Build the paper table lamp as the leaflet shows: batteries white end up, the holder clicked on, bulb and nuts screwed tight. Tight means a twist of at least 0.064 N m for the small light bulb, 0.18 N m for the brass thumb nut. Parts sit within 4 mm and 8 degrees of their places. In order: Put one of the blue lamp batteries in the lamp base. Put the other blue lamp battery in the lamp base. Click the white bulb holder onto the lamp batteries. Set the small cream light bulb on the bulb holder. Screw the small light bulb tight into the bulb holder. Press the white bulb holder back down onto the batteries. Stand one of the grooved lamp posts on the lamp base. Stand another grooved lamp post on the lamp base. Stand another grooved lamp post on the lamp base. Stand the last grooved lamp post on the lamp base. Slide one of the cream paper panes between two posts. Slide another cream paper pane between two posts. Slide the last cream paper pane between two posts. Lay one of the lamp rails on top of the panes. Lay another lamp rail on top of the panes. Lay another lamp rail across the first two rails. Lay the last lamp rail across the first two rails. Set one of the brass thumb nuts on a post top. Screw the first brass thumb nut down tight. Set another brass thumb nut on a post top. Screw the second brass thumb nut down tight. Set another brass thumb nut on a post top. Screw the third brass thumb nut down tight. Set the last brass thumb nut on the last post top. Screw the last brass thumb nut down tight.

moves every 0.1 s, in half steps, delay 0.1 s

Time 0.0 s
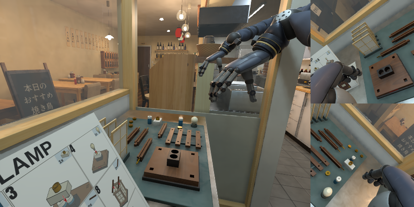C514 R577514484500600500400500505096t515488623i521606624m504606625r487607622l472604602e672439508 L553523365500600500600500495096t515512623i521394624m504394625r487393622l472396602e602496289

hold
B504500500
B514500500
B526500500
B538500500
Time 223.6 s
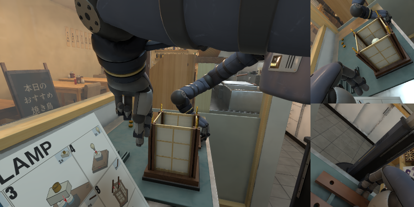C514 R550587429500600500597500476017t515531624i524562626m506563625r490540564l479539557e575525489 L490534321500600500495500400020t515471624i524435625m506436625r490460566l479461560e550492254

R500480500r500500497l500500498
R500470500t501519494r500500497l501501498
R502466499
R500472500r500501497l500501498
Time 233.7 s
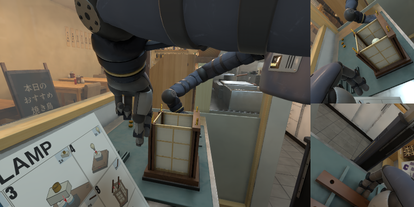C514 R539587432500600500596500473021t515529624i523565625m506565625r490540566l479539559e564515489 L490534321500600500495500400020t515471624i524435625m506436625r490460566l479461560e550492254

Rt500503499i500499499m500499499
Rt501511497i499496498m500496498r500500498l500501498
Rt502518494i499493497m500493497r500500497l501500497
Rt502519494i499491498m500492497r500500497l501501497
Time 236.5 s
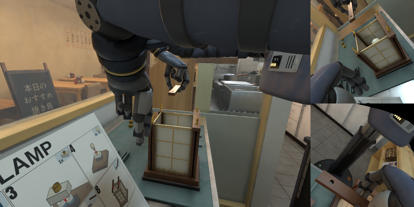C514 R514522399500600499596500474017t515531624i524563625m507563625r490543556l478542551e534481465 L490533321500600500495500400020t515471624i524435625m506436625r490460566l479461560e550492254

R442522423e469498402
R449530431499498503500e478490411
R464540455e488500438
R482544480e495510469
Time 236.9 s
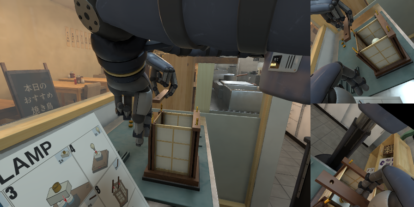C514 R501526382500600500597500475017t515531624i524563625m507563625r490543556l478542551e527480444 L490534321500600500495500400020t515471624i524435625m506436625r490460566l479461560e550492254

R494530496
R499510503
hold
hold
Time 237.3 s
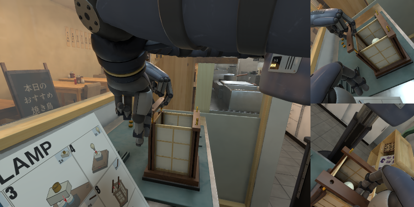C514 R499532380499600499597501475017t515531624i524563625m507563625r490543556l478542551e526482439 L490534321500600500495500400020t515471624i524435625m506436625r490460566l479461560e550493254

R500506500498500501500
R501512502497500499500
R501512502
R500510500
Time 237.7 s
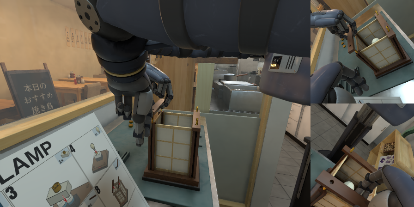C514 R499533380499600498597500475017t515531624i524563625m507563625r490543556l478542551e526483440 L490534321500600500495500400020t515471624i524435625m506436625r490460566l479461560e550493254

R500508500
R500508500
Rt503519494m499491496
hold
